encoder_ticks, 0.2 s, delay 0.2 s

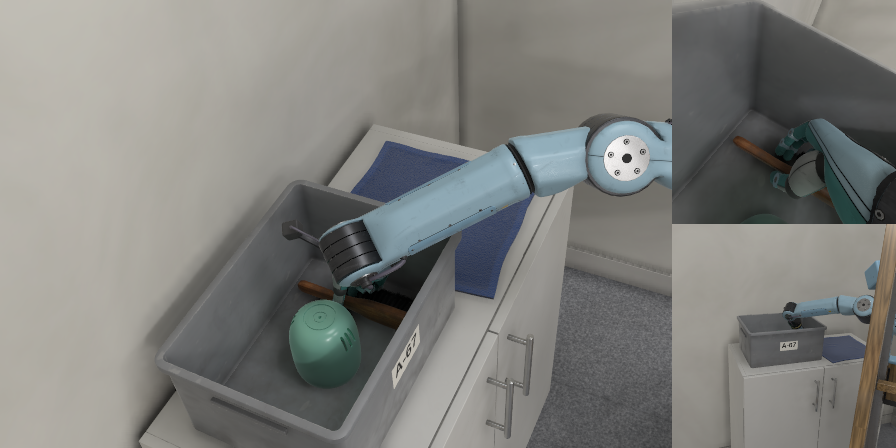R joints -66 74 36 39 114 -83 -38, 520 702 31, 6 31 -95, 74 -65 -17, 23, tips 15 27 124, 23 65 125, 6 65 125, -10 41 61, -22 39 56. Torso joints 570. Camera -362 855 1099, 69 -12 -71, -29 -95 -11
1297,2888,2455,2494,3347,1100,1617,23,15,27,124,23,65,125,6,65,125,-10,41,61,-22,39,56,570

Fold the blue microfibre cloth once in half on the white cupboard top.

1298,2862,2463,2488,3352,1074,1599,22,15,28,124,24,65,126,6,65,124,-10,41,66,-22,39,58,570
